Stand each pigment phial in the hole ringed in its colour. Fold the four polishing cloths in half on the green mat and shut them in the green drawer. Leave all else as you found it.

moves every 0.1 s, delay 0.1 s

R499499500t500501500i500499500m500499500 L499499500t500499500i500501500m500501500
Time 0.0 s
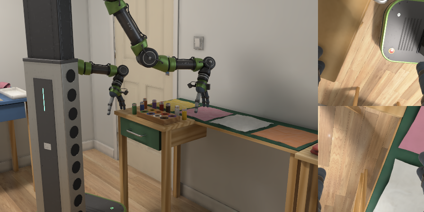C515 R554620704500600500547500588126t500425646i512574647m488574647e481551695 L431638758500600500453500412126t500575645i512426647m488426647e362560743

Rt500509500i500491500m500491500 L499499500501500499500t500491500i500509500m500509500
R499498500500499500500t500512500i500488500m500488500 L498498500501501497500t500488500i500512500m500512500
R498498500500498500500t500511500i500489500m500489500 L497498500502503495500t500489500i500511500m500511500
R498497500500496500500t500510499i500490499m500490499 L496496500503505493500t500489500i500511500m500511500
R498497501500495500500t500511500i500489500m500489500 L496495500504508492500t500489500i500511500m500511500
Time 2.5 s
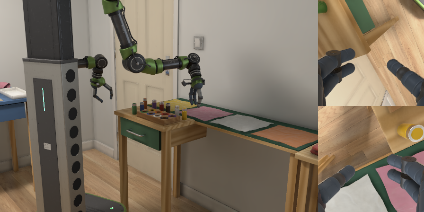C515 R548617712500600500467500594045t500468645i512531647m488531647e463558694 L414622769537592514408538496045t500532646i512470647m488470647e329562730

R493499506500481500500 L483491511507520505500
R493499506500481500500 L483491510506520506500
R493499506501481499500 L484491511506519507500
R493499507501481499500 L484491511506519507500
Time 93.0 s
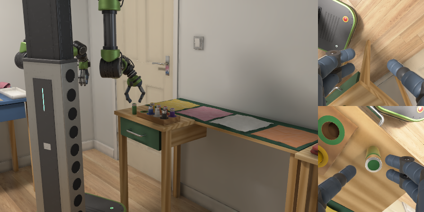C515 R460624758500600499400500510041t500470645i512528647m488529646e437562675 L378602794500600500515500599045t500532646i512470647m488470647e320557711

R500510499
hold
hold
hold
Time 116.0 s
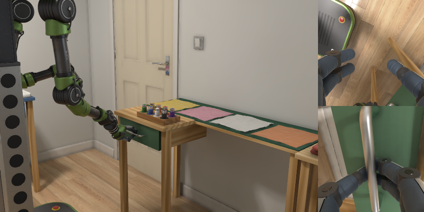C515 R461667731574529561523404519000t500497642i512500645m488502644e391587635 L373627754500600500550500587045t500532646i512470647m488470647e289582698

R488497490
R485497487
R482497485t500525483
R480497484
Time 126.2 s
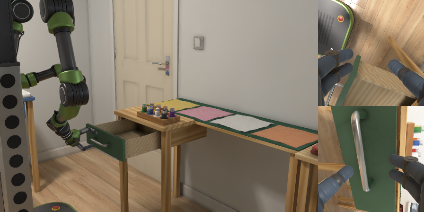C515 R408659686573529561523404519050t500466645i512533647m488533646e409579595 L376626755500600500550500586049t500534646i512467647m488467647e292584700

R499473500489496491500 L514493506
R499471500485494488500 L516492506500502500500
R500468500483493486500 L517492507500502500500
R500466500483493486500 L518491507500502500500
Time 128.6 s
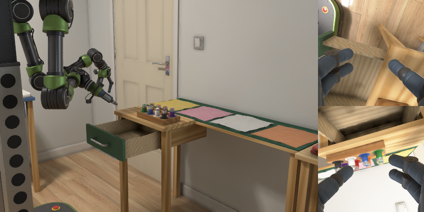C515 R434611704560563550443488582050t500466645i512533647m488533646e387584604 L415611770500600499563501578049t500534646i512467647m488467647e331586720

R529490522478485498500 L522496509
R529492523479484498500 L522497508500503500500
R529493524480483499500 L522497508
R528495524480482499500 L522497508500503499500
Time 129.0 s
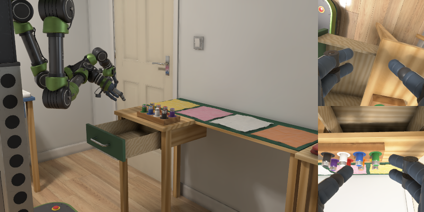C515 R443609712553573544430508571050t500466645i512533647m488533646e385587615 L422610773500600500565500576049t500534646i512467647m488467647e337585723

R528495525481482500500 L521498509
R527497525481482500500 L522498509500503499500
R527498526482481500500 L522498509
R527499526482480501500 L522499509500502500500
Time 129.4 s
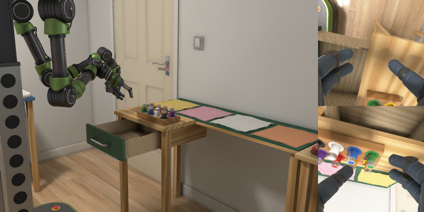C515 R452608720545582537418521553050t500466645i512533647m488533646e387588627 L429610776500600500567500574049t500534646i512467647m488467647e343583726

R527500526483480501500 L522499509501502500500
R528500526483480502500 L522499508501503500500
R527500526484480502500 L522499508
R527499527485479503500 L522499508500503500500
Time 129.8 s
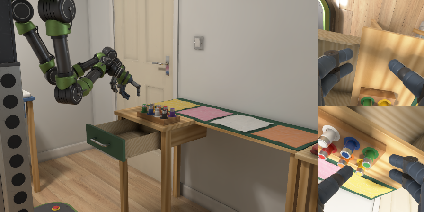C515 R461608728536589529408527529050t500466645i512533647m488533646e392587639 L436610779500600500569500572049t500534646i512467647m488467647e349580729

R527499527485478503500 L522499509
R527499526486478504500 L522499509500503499500
R527500526486478504500 L521499508
R526500525487478505500 L520499508500502499500
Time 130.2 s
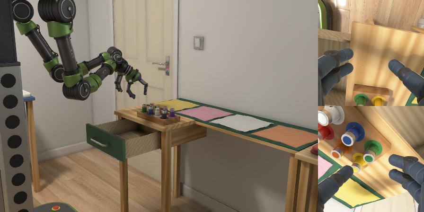C515 R469609737526594521403526502050t500466645i512533647m488533646e399585650 L443610782500600500571500570049t500534646i512467647m488467647e355577732

R525500524488478505500 L520499508500502500500
R523499523489477506500 L518499507500502500500
R522499521489477506500 L518498507500502500500
R520499519490477506500 L516499506500502499500
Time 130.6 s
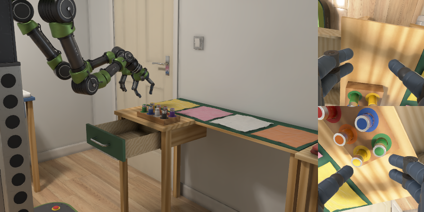C515 R477609744516598513405518476050t500466645i512533647m488533646e407580660 L450610785500600500573500569049t500534646i512467647m488467647e361574735

R518499518491478506500 L514499506
R516499515492480506500 L512499505
R513499513493482506500 L510499504501501500500
R511499510494485506500 L508499503
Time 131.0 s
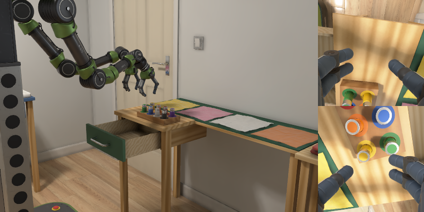C515 R483609750507600505412508452050t500466645i512533647m488533646e415575668 L454610787500600500574500568049t500534646i512467647m488467647e365571737

R509499508496488505500 L507499502500501500500
R506499506497491504500 L505498501500501500500
R503499504498494502500 L503499500
R501499502499496501500
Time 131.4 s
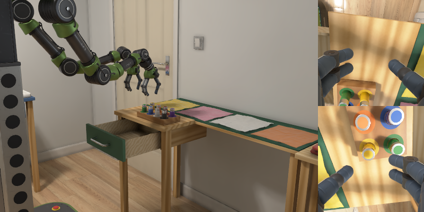C515 R486610753501600500419501441050t500466645i512533647m488533646e420570673 L457610788500600500574500567049t500534646i512467647m488467647e367569738

hold
hold
hold
hold
B502500500
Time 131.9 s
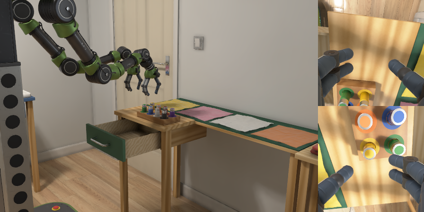C515 R486610753500600499421500439050t500466645i512533647m488533646e421569674 L457610788500600500575500567049t500534646i512467647m488467647e367569738

B508500500
B516500500
B526500499
B534500499
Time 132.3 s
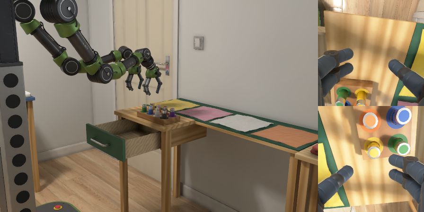C515 R489609755501600500421500439050t500466645i512533647m488533646e423569676 L460609790500600500575500567049t500534646i512467647m488467647e370569740

B541500499
B545501499
B549501498
B552500498
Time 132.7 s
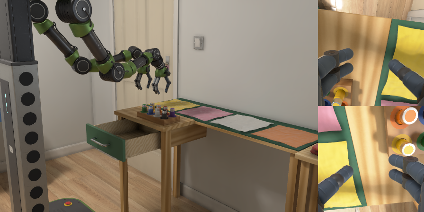C515 R503610767500600499421500439050t500466645i512533647m488533646e436569686 L474610802500600500575500566049t500534646i512467647m488467647e382568751

B553500498
B552500499
B549501499
B546500499
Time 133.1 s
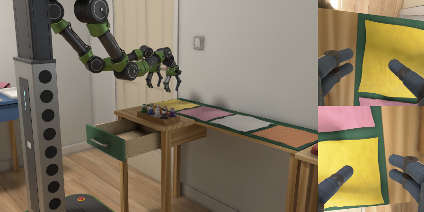C515 R520610780500600499420500440050t500466645i512533647m488533646e452569700 L492610815500600500575500566049t500534646i512467647m488467647e399569764

B540500499
B534500499
B526501499
B518500499
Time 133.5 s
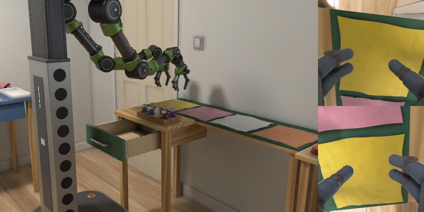C515 R533610790500600499420500440050t500466645i512533647m488533646e466569711 L505610825500600500575500566049t500534646i512467647m488467647e413569775

B508500500
hold
hold
hold
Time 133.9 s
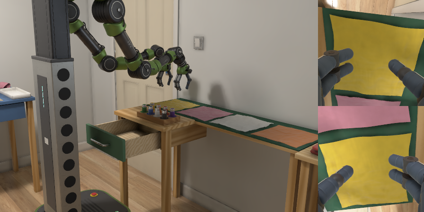C515 R535610792500600499420500440050t500466645i512533647m488533646e469569714 L507610827500600500575500566049t500534646i512467647m488467647e416569778

hold
hold
R500502501 L500502501
R499504500 L499504500
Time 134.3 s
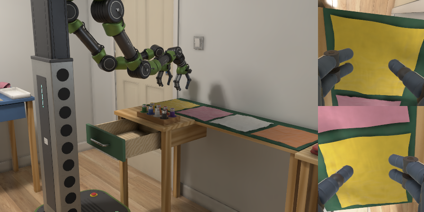C515 R535610792500600499420500440050t500466645i512533647m488533646e469569714 L507610827500600500575500566049t500534646i512467647m488467647e416569778

R499509500 L499509501
R499514501 L499514502
R500519503 L500519504
R501522504 L501522505
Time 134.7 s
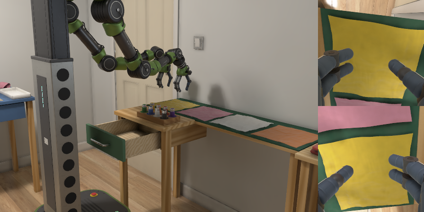C515 R535613793500600499420500440050t500466645i512533647m488533646e469569714 L507613828500600500575500566049t500534646i512467647m488467647e416569779

R501524505 L501524505
R501524504 L500524505500501500500
R501524504500499501500 L500524505
R501524504 L500524505
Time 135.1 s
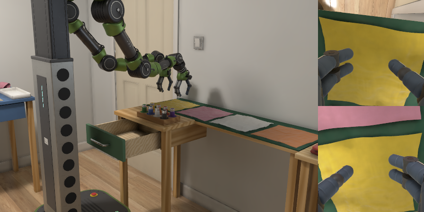C515 R536621794500600499420500440050t500466645i512533647m488533646e469569714 L507621830500600500576501565049t500534646i512467647m488467647e416568779

R501524504 L500524505
R501524504 L500525505500500500500
R501525504 L500525505
R501524504 L500524505
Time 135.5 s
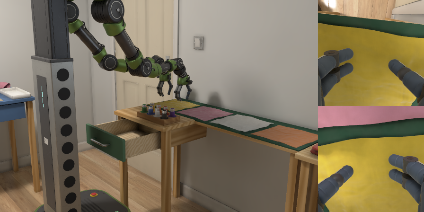C515 R536629796499600499421499439050t500466645i512533647m488533646e471567716 L508629831499600500576501565049t500534646i512467647m488467647e417567780

R501523504 L500523504
R500520503 L500520504500501500500
R500516502 L500516503
R500511501 L500511502
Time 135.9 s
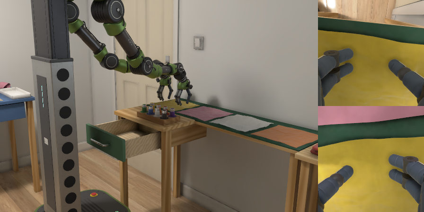C515 R537636797499600499421499439050t500466645i512533647m488533646e472565718 L508636833499600499576501565049t500534646i512467647m488467647e419566782

R500506501500500500500 L500506501500500500500
L499502500
hold
L499499499
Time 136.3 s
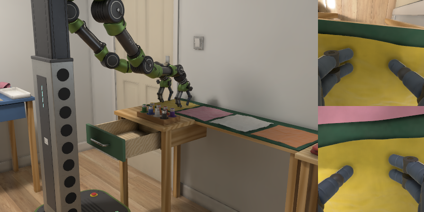C515 R537638798499600499421498439050t500466645i512533647m488533646e473564719 L508638834499600499576501565049t500534646i512467647m488467647e420565783

hold
hold
hold
hold
R499499498 L499498499
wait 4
R499500499 L499500499
R499502499 L499502499
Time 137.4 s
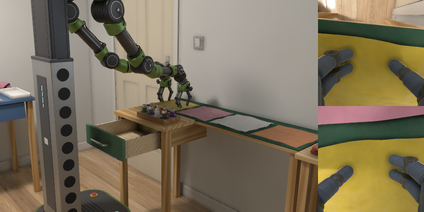C515 R537639797499600499421498439050t500466645i512533647m488533646e473564719 L508638833499600499576501565049t500534646i512467647m488467647e420565783

R499503499 L499503499
R499503499 L499503499
R499503499 L499503499
R499503499 L499503499
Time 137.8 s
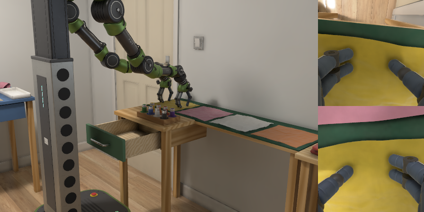C515 R537640797499600499421498439050t500466645i512533647m488533646e473564719 L508639833499600499576501565049t500534646i512467647m488467647e420564783

R499502499
hold
hold
hold
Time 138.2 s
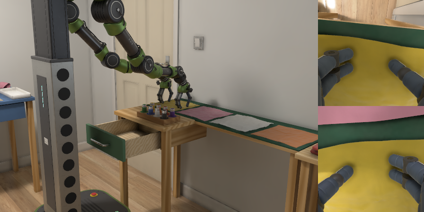C515 R537641797499600499421498439050t500466645i512533647m488533646e473563720 L508640833499600499576501565049t500534646i512467647m488467647e420564783

hold
R499501499 L499501500
R499502499 L499502499
R499503499 L499503499
R498504499t500502500i500498500m500498500 L499503499
Rt500509499i500492499m500493499 L499504499t500492499i500506499m500506499
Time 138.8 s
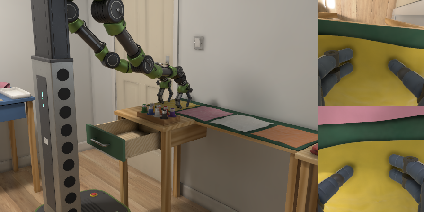C515 R537641797499600499421499439049t500466645i512533647m488533646e473563720 L508641833499600499576501565049t500534646i512467647m488467647e421564783

R498503499t500519495i500485497m500485497 Lt500485496i500512497m500512497
Rt500527492i500478495m500480495 Lt500479494i500517496m500516496
R499502499t500525491i500478494m500481495 L498503499t500478493i500518496m500517496
Rt500489504i500501502m500507503 Lt500486496
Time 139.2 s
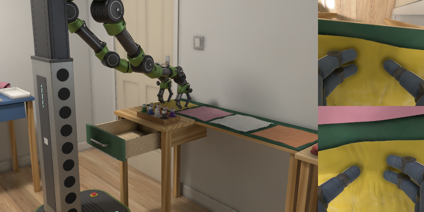C515 R537641797499600499420498439025t500481641i512527645m488521644e473563720 L508641833499600500576501565030t500522643i512473645m488476644e421563783

R500500499t500479508i500511504m500514505 L499501500t500496500i500508499m500505500
R499499499t500475508i500515504m500518505 L499499499t500501503i500505501
Rt500486504i500513503m500514503 Lt500501503i500504501m500501502
Rt500489502i500509501m500511501 L499499499t500499501i500504501m500502501
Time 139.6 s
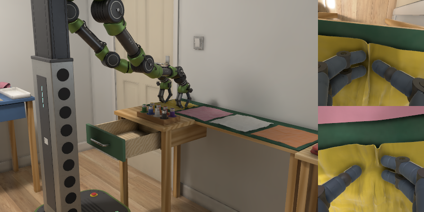C515 R537641798499600499421499439030t500477644i512524646m488524646e473563720 L508642833499600499576501565008t500511640i512485643m488486643e421564783

Rt500490502i500507501m500509501 Lt500497500i500504500m500504500
Lt500496499i500505499m500504499
Rt500490502i500503501 Lt500514504i500489503m500489503
Rt500490501m500502500 Lt500520504i500480503m500483503
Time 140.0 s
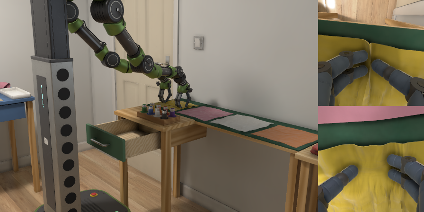C515 R537641798499600499421499439041t500473645i512531647m488532647e473563720 L508641833499600499576501565003t500509641i512488644m488489644e421564783

Rt500490501i500501500 Li500477503
Rm500500501 Lt500515502i500479502m500487502
Ri500499500m500499500 Lt500511501i500484501m500490501
Rm500498500 Lt500509501
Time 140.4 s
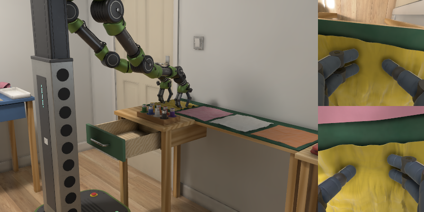C515 R537641798499600499421499439045t500470645i512531647m488533647e473563720 L508641833499600500576501565035t500525645i512472646m488475646e421563783

Rm500497500 Lt500507501m500493500
Rt500494501i500499500m500497500 Lt500506501i500495500
Rt500495501i500498500m500496500 Li500498500
Rt500496501m500495500 Li500500501m500499500
